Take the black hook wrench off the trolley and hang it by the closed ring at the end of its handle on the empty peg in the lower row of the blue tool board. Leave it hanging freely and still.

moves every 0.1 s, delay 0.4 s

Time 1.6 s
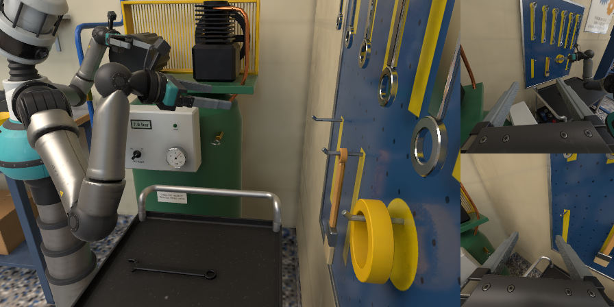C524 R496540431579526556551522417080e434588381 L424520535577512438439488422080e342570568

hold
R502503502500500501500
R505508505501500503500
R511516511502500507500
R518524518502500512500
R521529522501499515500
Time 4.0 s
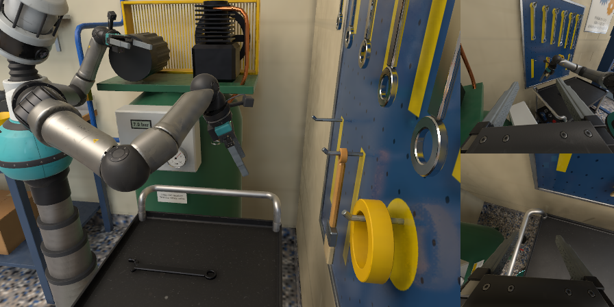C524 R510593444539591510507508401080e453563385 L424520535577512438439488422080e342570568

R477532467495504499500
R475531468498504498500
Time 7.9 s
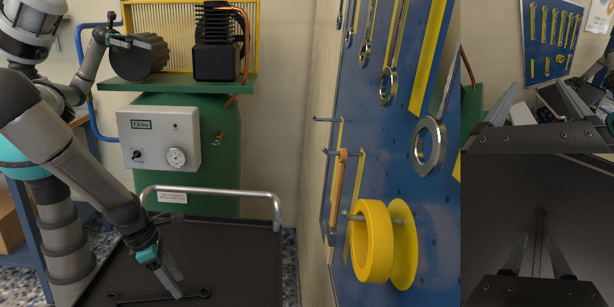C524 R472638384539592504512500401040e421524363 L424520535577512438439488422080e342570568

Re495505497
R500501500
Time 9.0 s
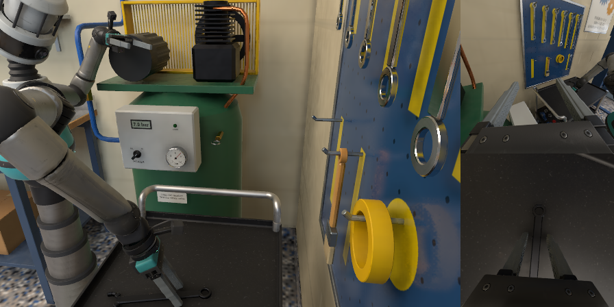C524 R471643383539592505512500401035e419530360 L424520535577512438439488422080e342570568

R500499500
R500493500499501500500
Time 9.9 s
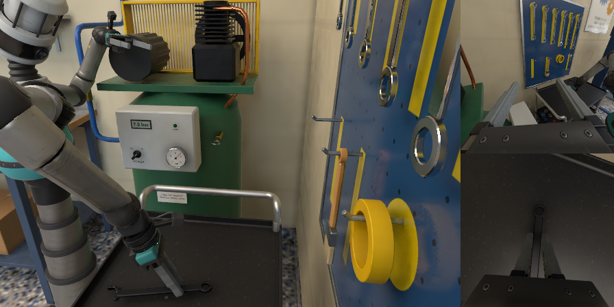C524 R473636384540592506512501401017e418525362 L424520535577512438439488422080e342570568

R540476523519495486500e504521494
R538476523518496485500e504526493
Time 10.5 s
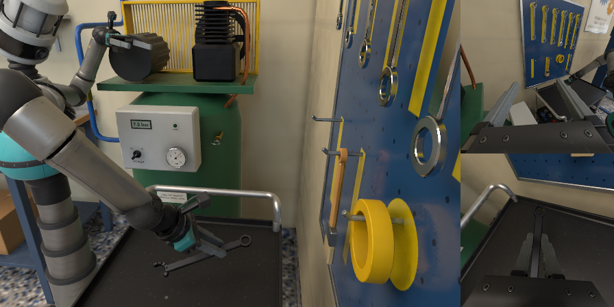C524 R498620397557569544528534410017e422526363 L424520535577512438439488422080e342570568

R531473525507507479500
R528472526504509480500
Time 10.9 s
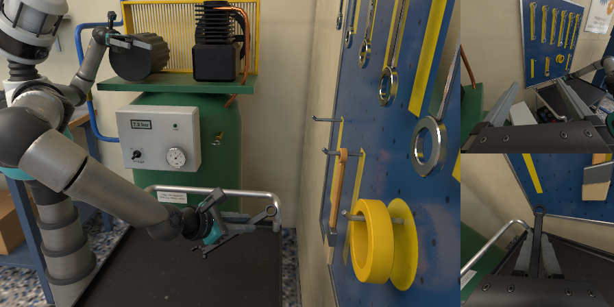C524 R514609408570539559541546421017e424539361 L424520535577512438439488422080e342570568

R517472522496515487500
R516471522494517489500
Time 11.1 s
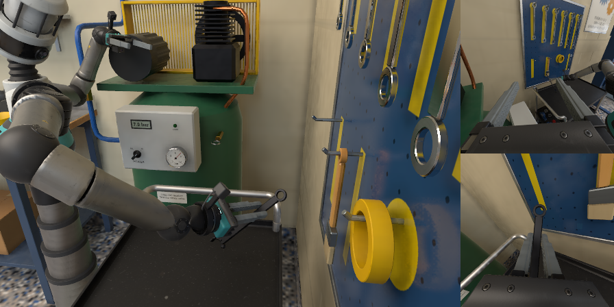C524 R522603413579523557544543421017e426546361 L424520535577513438439488422080e342570568

R515470521492519492500
R513470520490520495500
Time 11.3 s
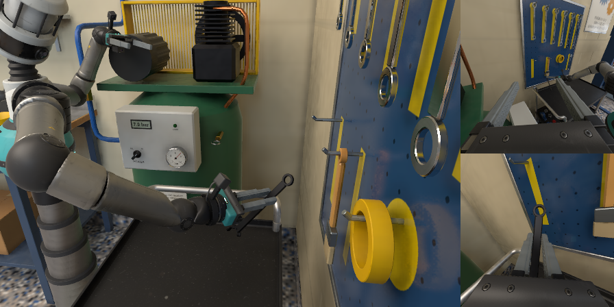C524 R527597419586510551544538418017e429550362 L424520535577513438439488422080e342570568

R510469519489520497500
R508469519489520499500
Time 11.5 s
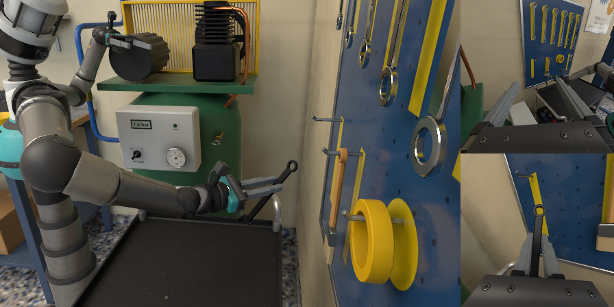C524 R531591423591503541538531413017e433551365 L424520535577512438439488422080e342570568

R507472516490517500500
R505477513492514500500
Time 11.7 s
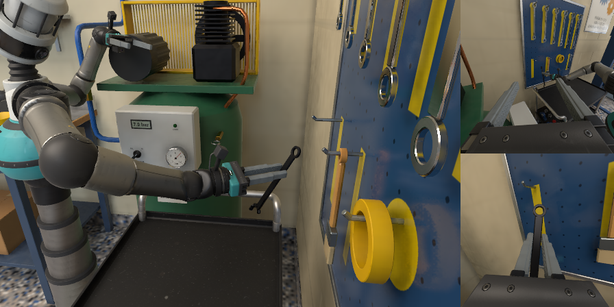C524 R535584428596498527527524407017e438551368 L424520535577513438439488422080e342570568

R502483508494511501500
R500489506496507501500
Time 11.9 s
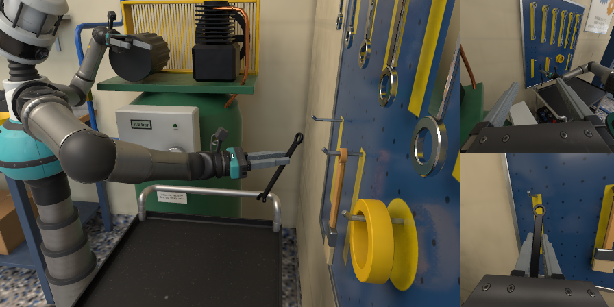C524 R537577432599498512512515402017e444551373 L424520535577512438439488422080e342570568

R500493503498503500500
R501496501
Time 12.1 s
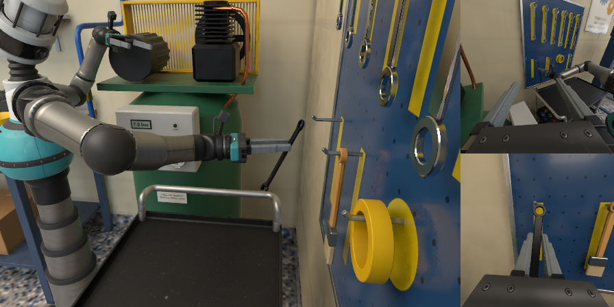C524 R539571436600499499499507400017e450550379 L424520536577512438439488422080e342570568

hold
hold
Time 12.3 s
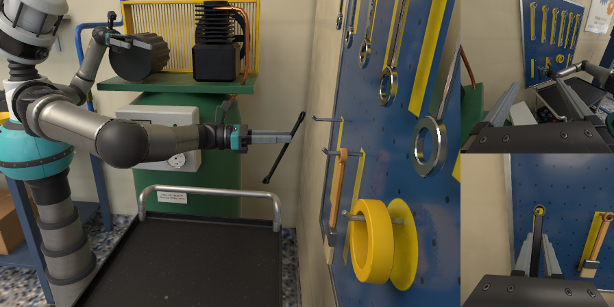C524 R539568438600499490490502400017e454549384 L424520535577512438439488422080e342570568

R503501499500500501500
R507502498
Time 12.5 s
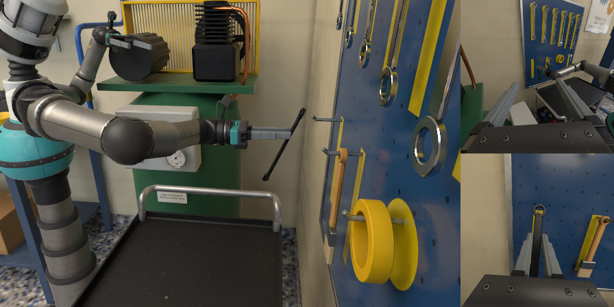C524 R539566439599499487487500401017e455549386 L424520536577512438439488422080e342570568

R510501499500500501500
R511501499
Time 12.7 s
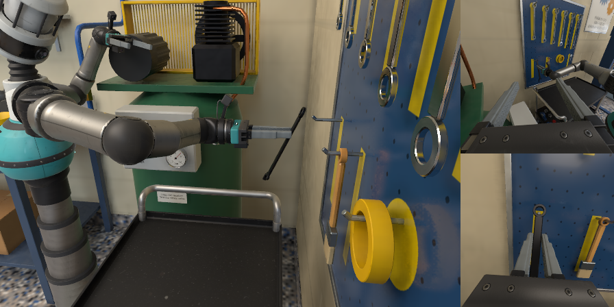C524 R540566439599499487487500401017e455549386 L424520535577512438439488422080e342570568

R510502499
R509504498
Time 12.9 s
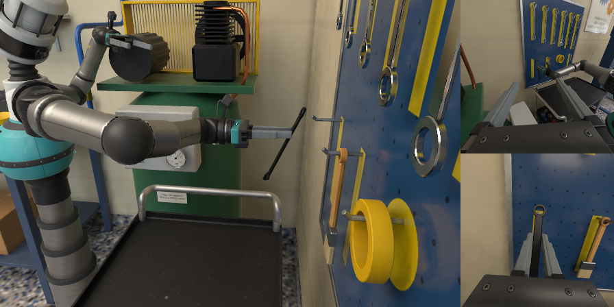C524 R540566439599500487487500401017e455549386 L424520535577512438439488422080e342570568

R508505499499500498500e504499505
R508505499499500496500e504499506
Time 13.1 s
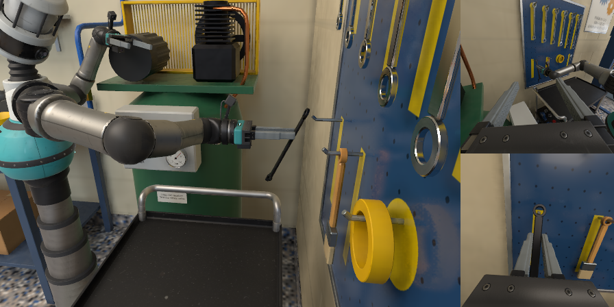C524 R542566438599501487487500401017e456549387 L424520535577512438439488422080e342570568

R511504498499500492500
R514504498499500488500
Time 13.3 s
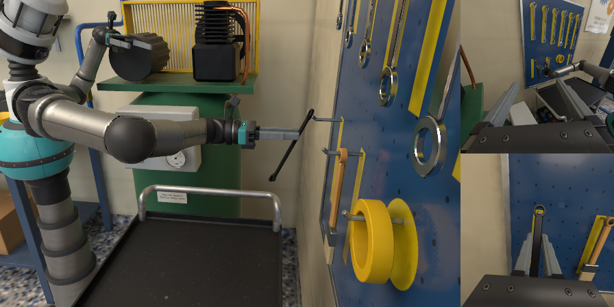C524 R545567438599501487487500401017e456549387 L424520535577512438439488422080e342570568

R516504498498500485500
R516503498497500484500
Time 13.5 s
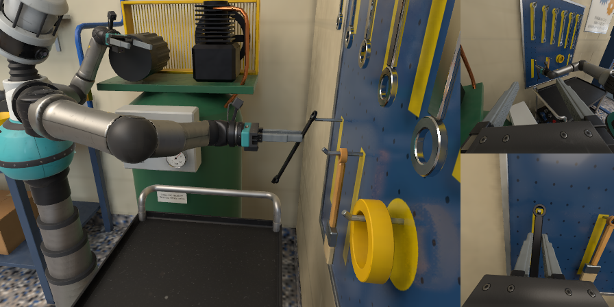C524 R547568438599500487487499401017e457549388 L424520535577512438439488422080e342570568

R514502498498500484500
R512502498498500486500
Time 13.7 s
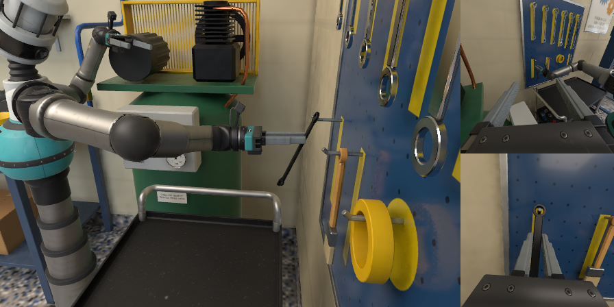C524 R549569437599494487487499401017e458550390 L424520535577512438439488422080e342570568

R509501499498500491500
R504500499499500496500
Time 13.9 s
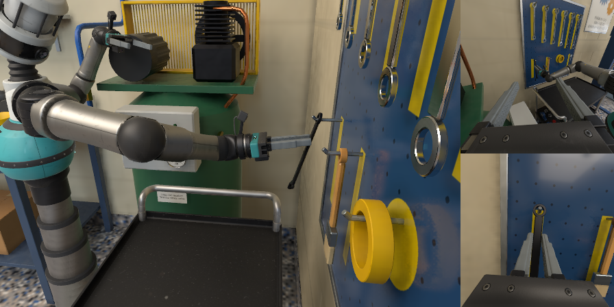C524 R553570437598482487487500401017e460552394 L424520535577512438439488422080e342570568

hold
R500499500
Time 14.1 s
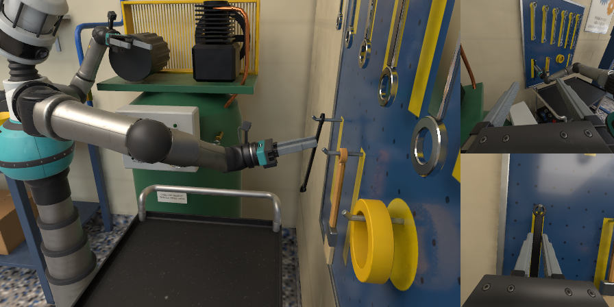C524 R556571436595470488487500401017e462555399 L424520535577513438439488422080e342570568

hold
hold
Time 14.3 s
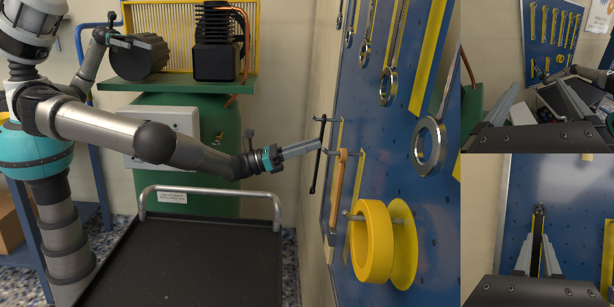C524 R558571436592463489487499401017e463557403 L424520535577513438439488422080e342570568

R500502500
R499505500501500500519
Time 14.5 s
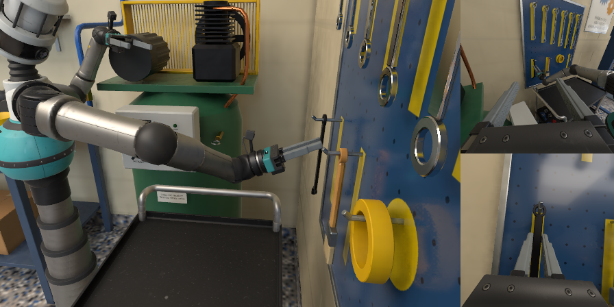C524 R559571436592462489487499401017e463558403 L424520535577512438439488422080e342570568

hold
R500501500
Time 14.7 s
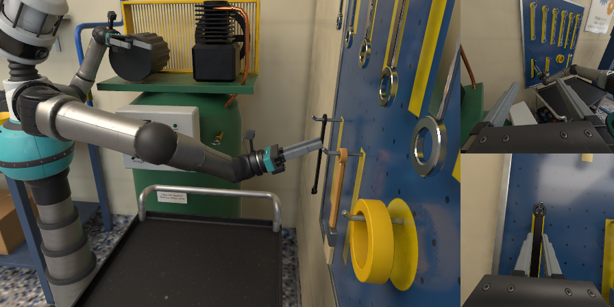C524 R559571436592462489487499401017e463557403 L424520535577512438439488422080e342570568

hold
R499501500500500500506
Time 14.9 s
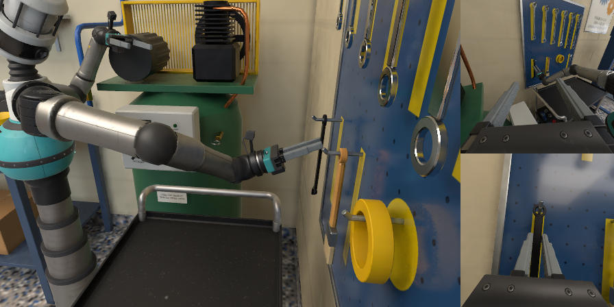C524 R559572436592462489487499401017e463558403 L424520535577512438439488422080e342570568

R493501501
R486502502500500500516
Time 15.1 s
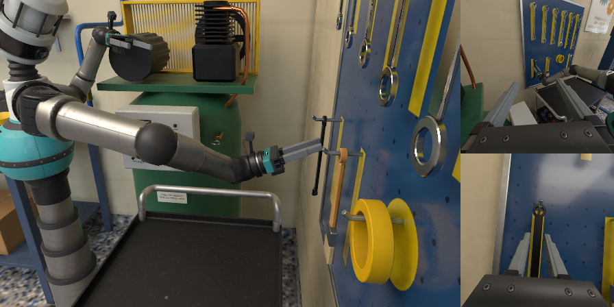C524 R559572436592462488487500401033e463558403 L424520535577512438439488422080e342570568

R474503503
R463504505499500500525
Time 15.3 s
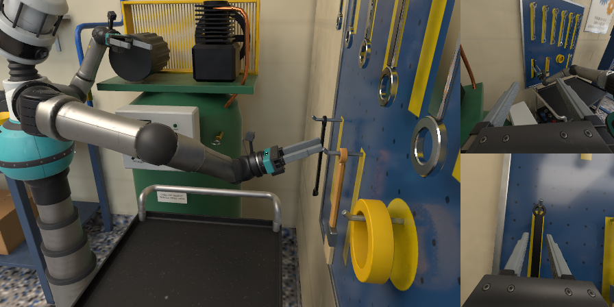C524 R559572436592462488487500401041e463558403 L424520535577512438439488422080e342570568

R457504506
R458504505500500500513
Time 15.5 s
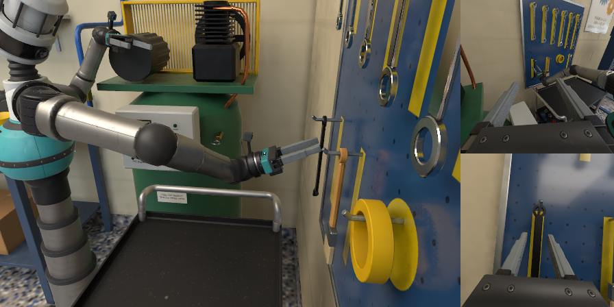C524 R556573437592462488487500401047e463558403 L424520535577512438439488422080e342570568

R471502504
R484501502
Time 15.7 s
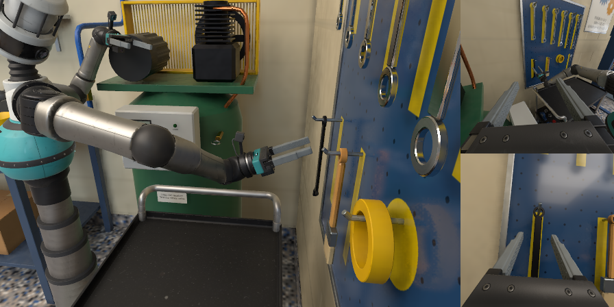C524 R550573437592462488487500401063e462558400 L424520535577512438439488422080e342570568

hold
R498500500
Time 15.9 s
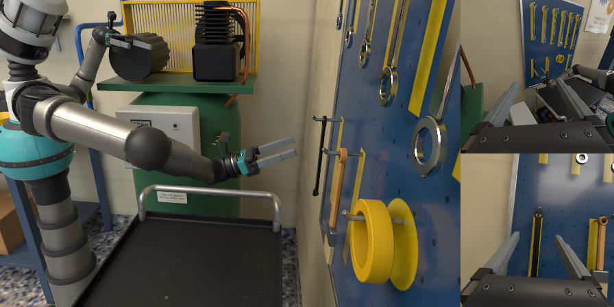C524 R540574439592462489488499401080e461558397 L424520535577512438439488422080e342570568

hold
R500500501
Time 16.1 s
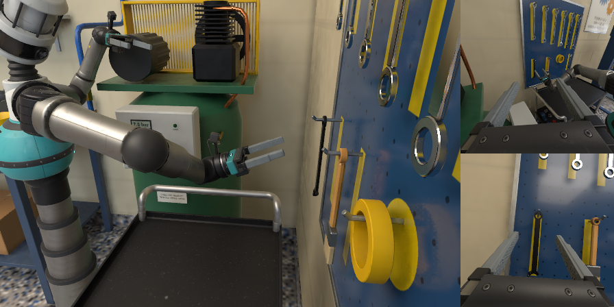C524 R535575439592463489488500401080e460558395 L424520535577512438439488422080e342570568

hold
hold
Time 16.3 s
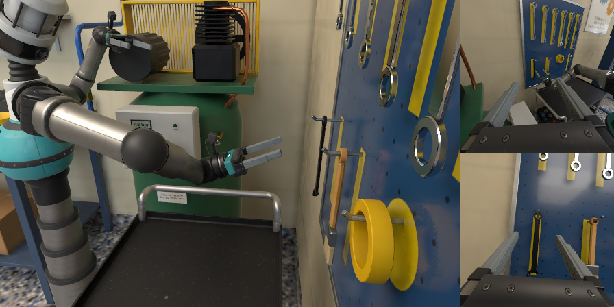C524 R534575439592462489487500401080e460558394 L424520535577512438439488422080e342570568

hold
hold
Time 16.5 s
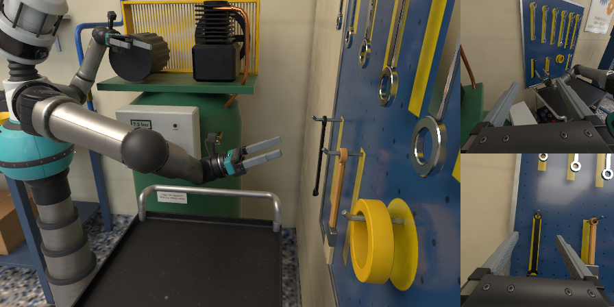C524 R534575439592462489487500401080e460558394 L424520535577512438439488422080e342570568

hold
hold
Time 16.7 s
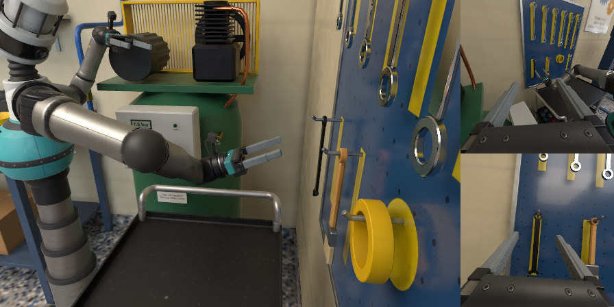C524 R534575439592462489487500401080e460558395 L424520535577512438439488422080e342570568

hold
hold
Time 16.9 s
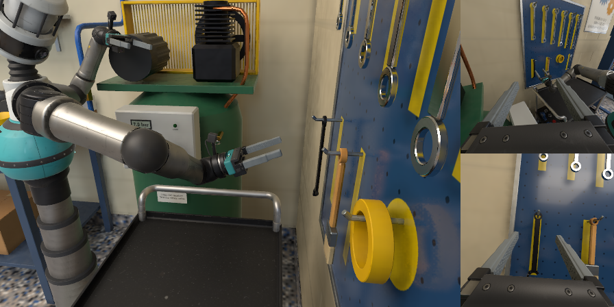C524 R534575439592462489487500401080e460558395 L424520535577512438439488422080e342570568

hold
hold
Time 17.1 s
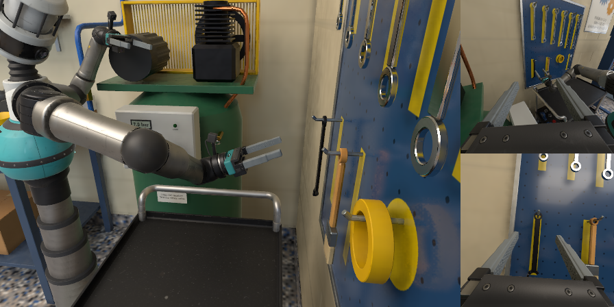C524 R534575439592462489487500401080e460558395 L424520535577512438439488422080e342570568

done
